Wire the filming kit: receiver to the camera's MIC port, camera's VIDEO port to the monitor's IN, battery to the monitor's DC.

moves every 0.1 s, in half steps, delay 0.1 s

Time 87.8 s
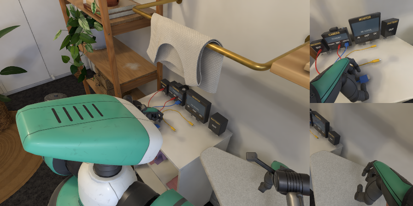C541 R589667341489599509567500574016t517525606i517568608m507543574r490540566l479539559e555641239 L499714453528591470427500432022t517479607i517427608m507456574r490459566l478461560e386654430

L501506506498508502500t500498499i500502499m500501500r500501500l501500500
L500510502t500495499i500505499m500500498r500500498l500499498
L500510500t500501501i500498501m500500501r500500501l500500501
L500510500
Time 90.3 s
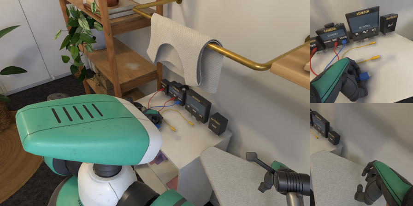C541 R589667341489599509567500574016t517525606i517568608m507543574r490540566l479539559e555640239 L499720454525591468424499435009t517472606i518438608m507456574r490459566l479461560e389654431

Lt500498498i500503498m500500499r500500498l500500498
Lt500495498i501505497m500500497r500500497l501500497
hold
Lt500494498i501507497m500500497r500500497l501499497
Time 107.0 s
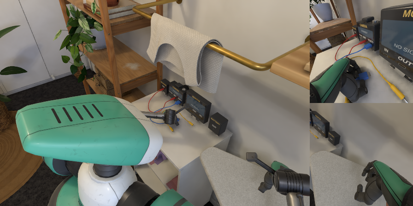C541 R589667340489599509567500574016t517525606i517568608m507543574r490540566l479539559e555641239 L526719464537591519541502409007t518469606i518438608m507456568r490460560l479460554e433670435

Lt502481490i504519488m500500497r500499498l500499498
Lt502480490i504520488m500499498
Lr499499498l500499499
L498500500m500499499
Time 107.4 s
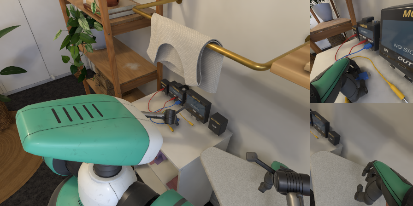C541 R589667340489599509567500574016t517525606i517568608m507543574r490540566l479539559e555641239 L525719464537591519541502409007t518469606i518438608m507456564r490459557l478459552e433670435

L498494500500498500500
L500482502500492500500r500498499
L507468503500486500500t501484492i504517490l500500499
L514462507500480500500t500488494i502513493m500500499r500499499
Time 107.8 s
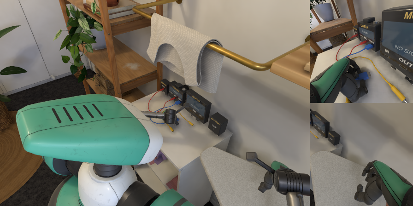C541 R589667341489599509567500574016t517525606i517568608m507543574r490540566l479539559e555641239 L525718465536591520543502410008t518469607i518438609m507455563r490458556l478458551e434670435

L519462510500476500500t500491496i502511495r500499499
L519474512500482500500
L519486512500490500500i502511494
L514494509
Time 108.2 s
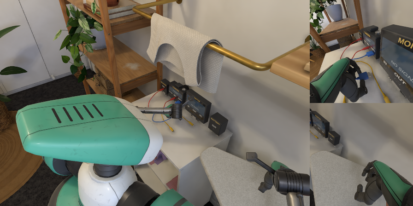C541 R589667340489599509567500574016t517525606i517568608m507543574r490540566l479539559e555641239 L529711467533591525556502417008t518469607i518438609m507455562r490456555l478458550e442668434

L507498505
hold
hold
hold
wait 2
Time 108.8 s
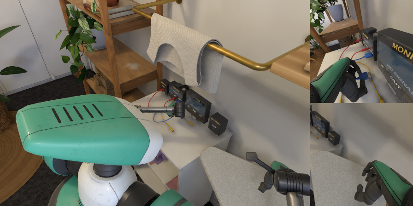C541 R589667341489599509567500574016t517525606i517568608m507543574r490540566l479539559e555641239 L531710468532591525557502418008t518469607i518438609m507455562r490456555l478458550e445668433

L508498507504498499500t500490495i502512493m500500501r500500501
L519496510505498497500t501489495
L530496516509498494500
L535496521510496492500
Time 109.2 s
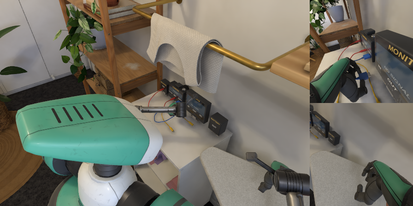C541 R589667341489599509567500574016t517525606i517568608m507543574r490540566l479539559e555641239 L533710470533590528558504419008t518469607i518438609m507455563r490456556l478458550e447668432

L526496517t501488494i503513492e525492492
L514498509t501486493i503515491e514490497
L505500503r500500499
Lt500489495i502512493
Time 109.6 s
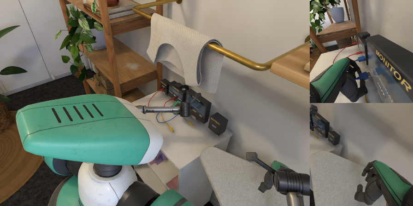C541 R589667341489599509567500574016t517525606i517568608m507543574r490540566l479539559e555640239 L538710473535588532560505420008t518469607i518438609m507455563r490456556l478458550e452667431

L500498500
hold
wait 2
L500498502
L502498502
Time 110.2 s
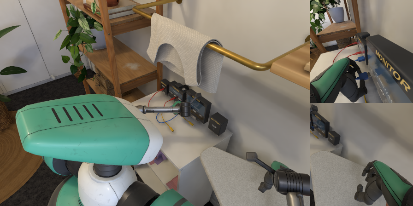C541 R589667341489599509567500574016t517525606i517568608m507543574r490540566l479539559e555640239 L538710473536588532560505420008t517469607i518438609m507455563r490456555l478458550e452667431

L505498503
L507498505
L507498505
L507498505
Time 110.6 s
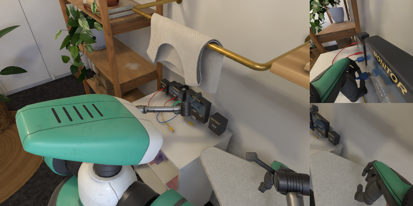C541 R589667341489599509567500574016t517525606i517568608m507543574r490540566l479539559e555640239 L539709474536588532560505420008t517469607i518438609m507455563r490456555l478458550e453666430

L507498503t502488495i503513493
Lt503486493i503515491
L504500501t504484492i504517489
Lt504482491i504519488
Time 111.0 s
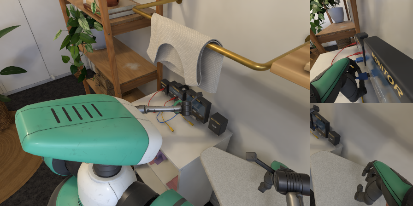C541 R589667341489599509567500574016t517525606i517568608m507543574r490540566l479539559e555640239 L540709475535588532560505420007t516469606i518438609m507455563r490456555l478458550e454666430

Lt504480489i505521486
Lt504478488i505523484
hold
hold
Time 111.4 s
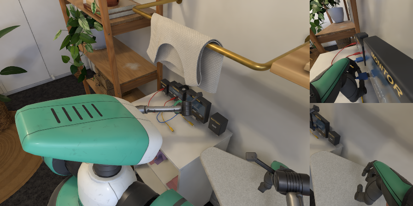C541 R589667341489599509567500574016t517525606i517568608m507543574r490540566l479539559e555640239 L540710475535588532560505420007t516469606i518438609m507455563r490456555l478458550e454666430

L504498501t505478488
hold
hold
Lt505475485i506525481l501500501
